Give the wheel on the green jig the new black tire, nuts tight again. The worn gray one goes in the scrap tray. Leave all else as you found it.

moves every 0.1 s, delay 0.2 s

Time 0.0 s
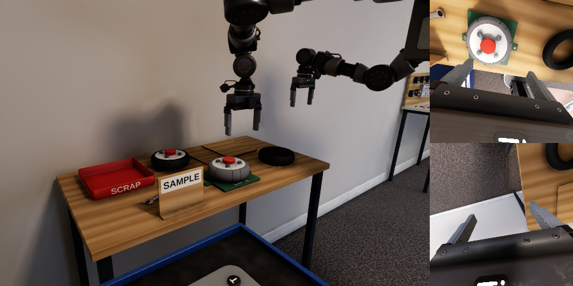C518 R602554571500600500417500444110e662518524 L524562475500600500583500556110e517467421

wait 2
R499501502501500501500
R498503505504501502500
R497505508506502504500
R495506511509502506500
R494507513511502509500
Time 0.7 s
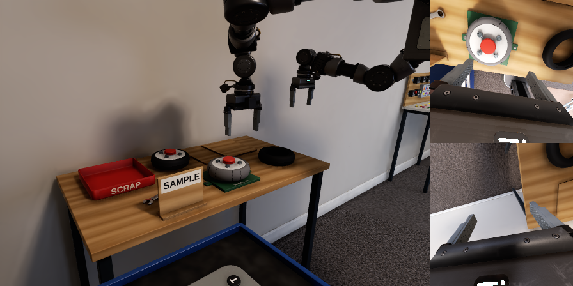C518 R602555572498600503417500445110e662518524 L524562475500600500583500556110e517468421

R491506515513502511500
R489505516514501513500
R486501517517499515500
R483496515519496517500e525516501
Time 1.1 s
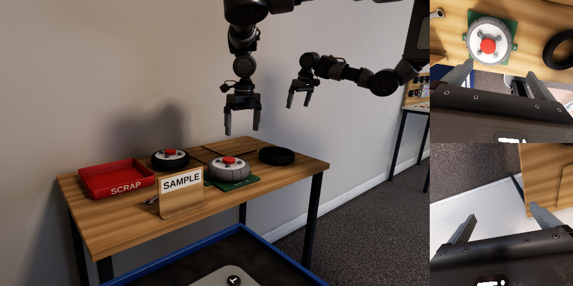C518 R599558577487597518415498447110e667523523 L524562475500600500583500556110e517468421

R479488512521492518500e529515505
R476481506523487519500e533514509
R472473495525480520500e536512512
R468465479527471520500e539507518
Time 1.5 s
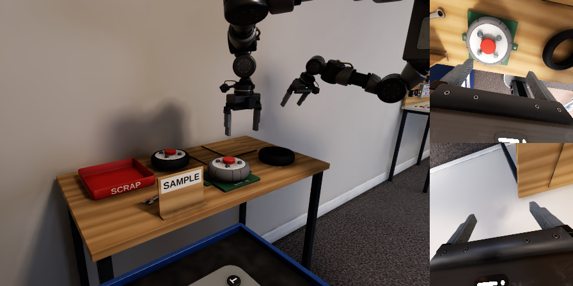C518 R593556582468587538418495442110e676528524 L524562475500600500583500556110e517467421

R463454459530461517500e537497527
R460441443535453513500e529482541
R463433437539449506500e516464552
R474439441540451500500e506451556
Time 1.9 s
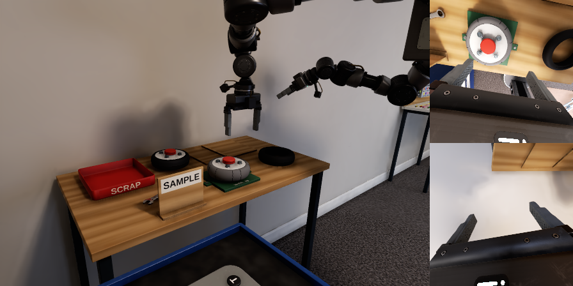C518 R579540573429555544451507413110e689531531 L524562475500600500583500556110e517468421

R487451447540454495500e502443554
R501468452540457492500e503438551 L500500500
R516484459538459489500e506435546
R530498468537461485500e509432541
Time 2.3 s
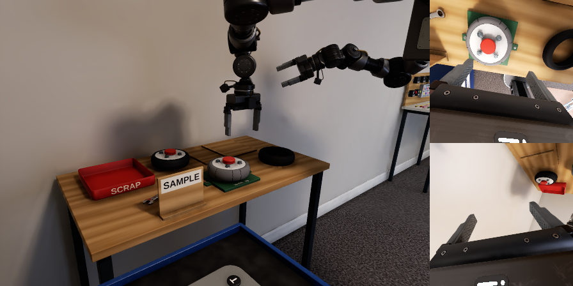C518 R570519550410540516509554416110e694515550 L524562475500600500583500556110e517468421

R543509481533464483500e513432535
R553516493531467480500e515432529
R563520505528470478500e519432524
R571519515526473476500e521432519
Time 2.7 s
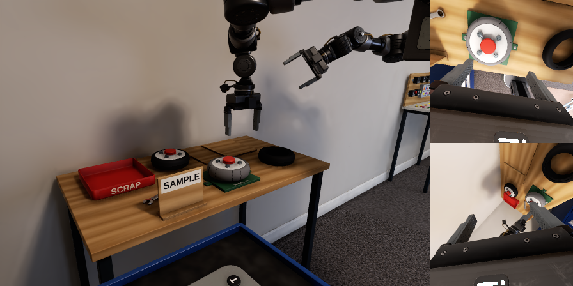C518 R582519539417555493554577464110e697490566 L524562475500600500583500556110e517467421

R577518523522477475500e523436514
R580513528519481475500e525440510
R582509531516484476500e527444505
R581504531513486476500e527449502
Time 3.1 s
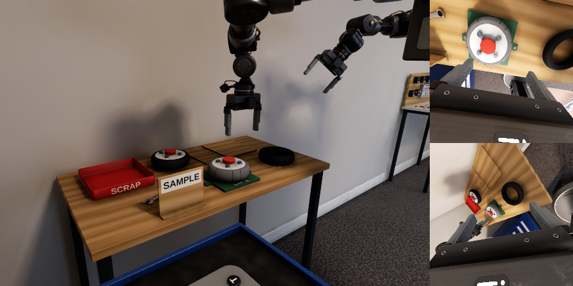C518 R609527544441580490580560510110e705466574 L524562475500600500583500556110e517467421

R579500529510489477500e526455499
R575495526508492479500e523460496
R569493522506494481500e523464495
R562491518504496483500e520469494
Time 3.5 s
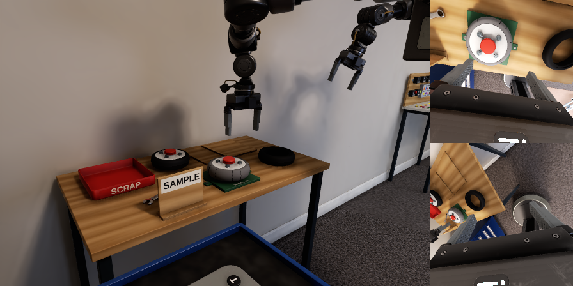C518 R636529553466594495589534530110e716447575 L524562475500600500583500556110e517467421

R555490515503497485500e518474494
R547490511502498488500e516479494
R538492508502498490500e513483495
R529493506501499492500e509487496
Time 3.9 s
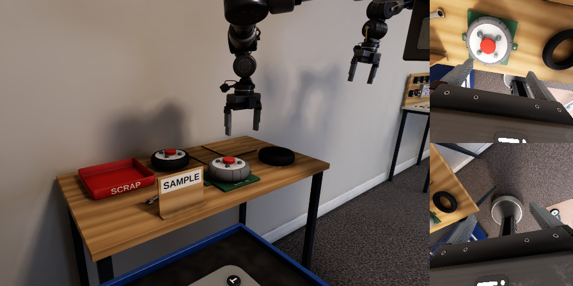C518 R663526561490599499592510538110e725435573 L524562475500600500583500556110e517467421

R519495504501499494500e504490497
R511497502
hold
hold
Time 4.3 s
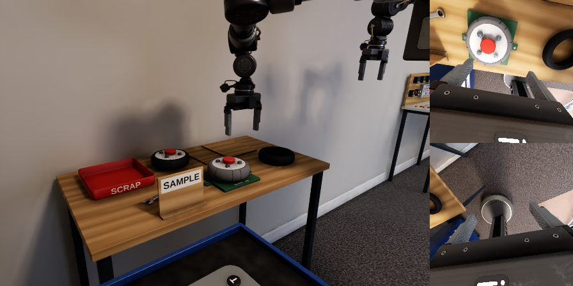C518 R674524562499600500592501539110e729430571 L524562475500600500583500556110e517467421

hold
L505497503500503500460
L512493506500506500460
L520489511500511500460
L526486513500514500460e502489518
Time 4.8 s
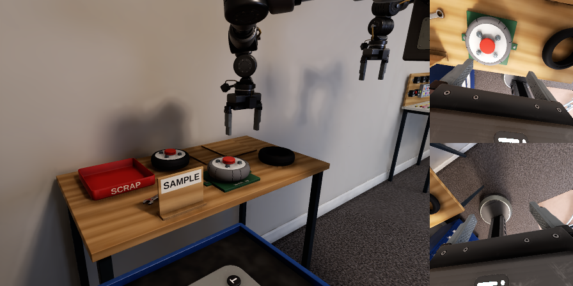C518 R675523562500600500592500539110e730429571 L525562476500600500583500555110e517467421

L532483517500517500460e503482524
L535481518500519500460e505482529
L536481519500520500460e507479531
L536481518500520500472e508478532
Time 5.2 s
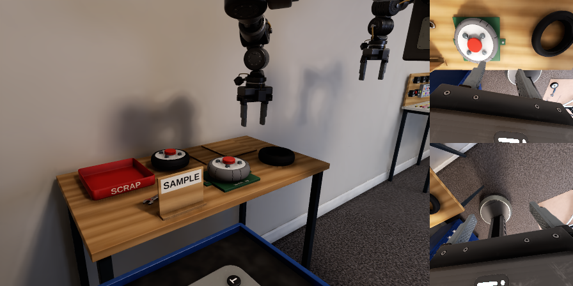C518 R675523562500600500592500539110e729429571 L536556481500600500593500537056e518463428

R500500500 L536480519500519500500e510477533
L536480519500520500500e513478534
L535480519500519499500e514478532
L535480518500520499500
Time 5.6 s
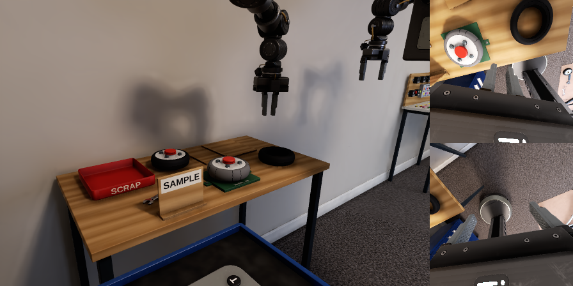C518 R675524563500600500592500539110e729429571 L548549488500600500599500514021e521455440

L536480518500520500500
L536481519500520500500e519480532
L536481519499520500500e523475534
L535481519499519500500e526475533
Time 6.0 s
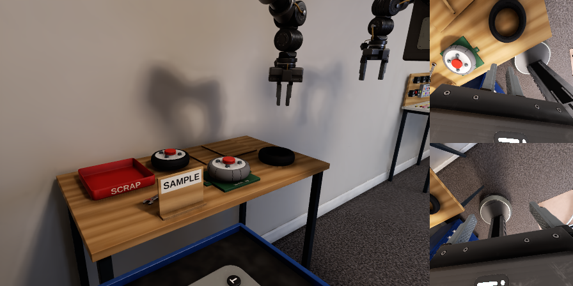C518 R675523563500600500592500539110e729429571 L562542495500600500599500488021e526448452

L536480519500519500500
L537480519500519500500
L535481518500519500500
L534481518500519499500
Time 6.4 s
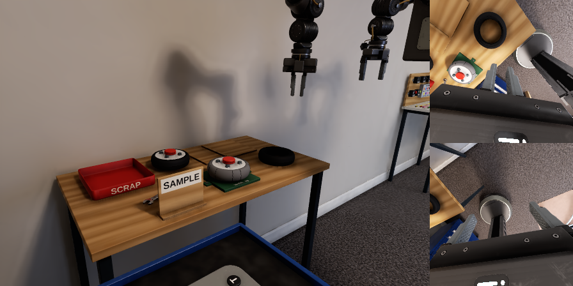C518 R675524563500600500592500539110e729429571 L577533503500600500591500459021e536439465

L531483516500518499500
L528485514500516500500
L521489510500512500500
L514492508500507500500
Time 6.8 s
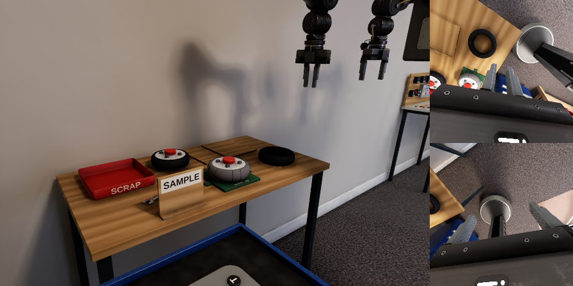C518 R675523563500600500592500539110e730429571 L590526510500600500578500438021e546434474

L507496504e506494504
L502499501500501500500
hold
hold
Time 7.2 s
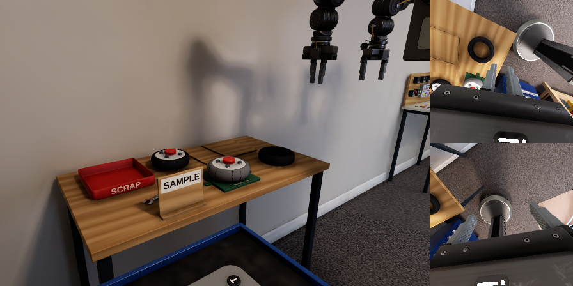C518 R675523563500600500592500539110e730429571 L596523513500600499572500431021e551431478

hold
B500500501
B500500506
B500500512
B500500520
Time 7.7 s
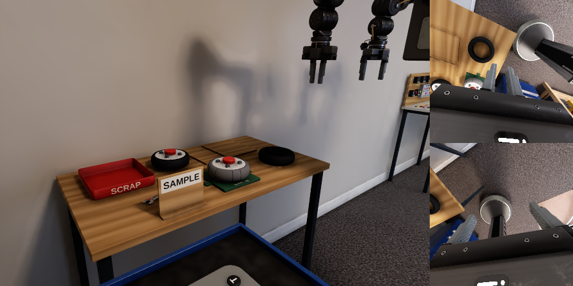C518 R675523563500600500592500539110e729429571 L595523512500600500572500431021e551431478

B500500526
R498500499 B500500533
L499500499 B500500539
B500500545
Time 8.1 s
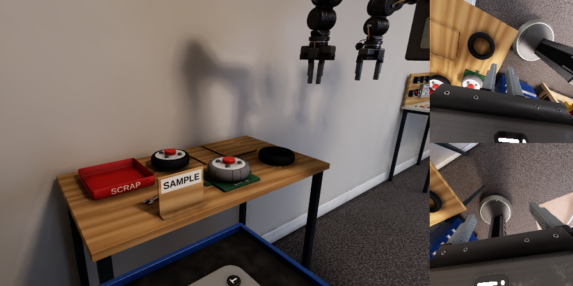C518 R668524563500600500590500544110e722429573 L591523509500600499576500435021e549431472

B500500550
R499499499 L499499499 B500500555
B500500562
L499500498 B500500566
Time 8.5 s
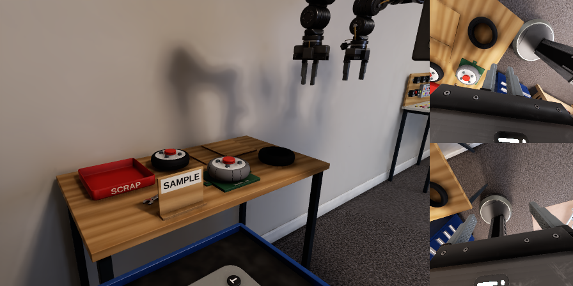C518 R652524561500600500584500554110e704429578 L582523498500600500583500444021e545431456

B500500570
B500500574
R500500500 B500500578
B500500582
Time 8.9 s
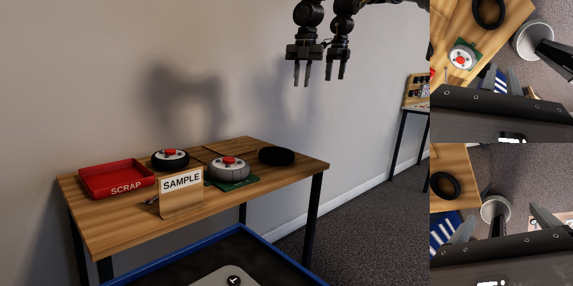C518 R627523554500600500572500569110e676429581 L571523479500600500592500461021e542431431

B500500584
B500500587
B500500589
B500500590
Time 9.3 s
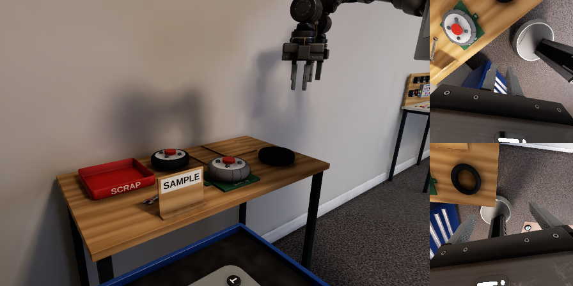C518 R604524543500600500557500582110e641429578 L563523458500600499598500480021e545431401

B500500591
B500500591
B500500589
B500500588
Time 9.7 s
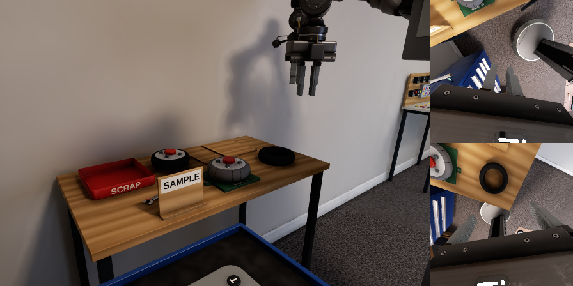C518 R574524518500600500531500595110e604429564 L559523425500600500600500508021e556431369

B500500589
B500500587
B500500583
B500500583
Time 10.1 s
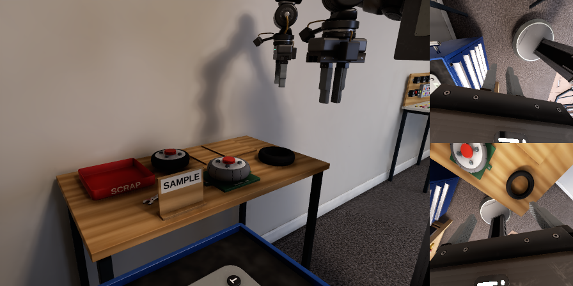C518 R557524494500600500510500600110e572429542 L563523400500600500595500530021e575431341

B500500579
B500500574
B500500570
B500500566
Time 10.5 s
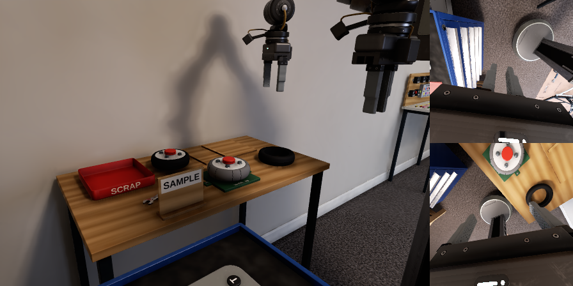C518 R544524460500600500483500599110e549429516 L575523372500600500584500554021e599431321

B500500561
B500500556
B500500550
B500500544
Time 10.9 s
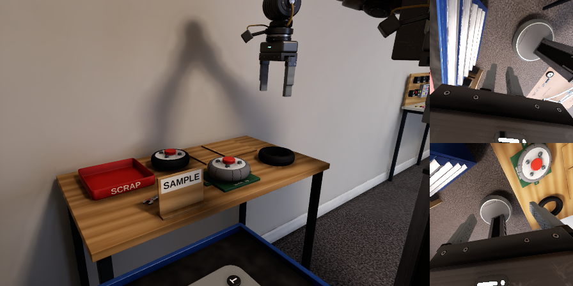C518 R541524435500600500465500594110e535429490 L588523354500600500572500569021e621431308

R500500502 B500500538
L499499501 B500500531
B500500526
B500500519
